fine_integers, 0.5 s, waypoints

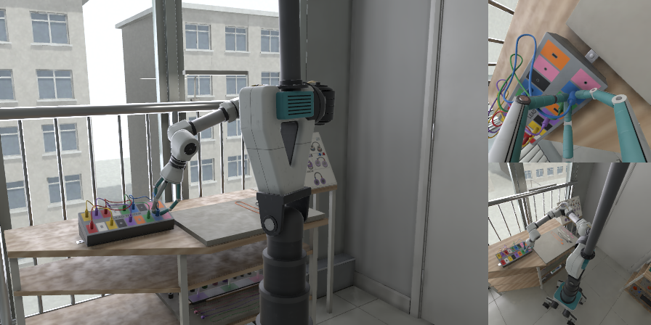R 595 -11 79, 43 17 -89, -90 10 -42, 8, tips 0 -7 198, 15 10 198, -7 0 198. Base. Camera -627 870 533, 65 -74 -18, -75 -66 -1
59464,-1052,7877,-18415,19562,-2461,824,0,-682,19789,1464,984,19848,-710,8,19834,0,0,0

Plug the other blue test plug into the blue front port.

59542,-1041,7568,-18425,19580,-2463,0,0,619,19292,-430,-323,19111,1079,-602,19035,16,-1,-2
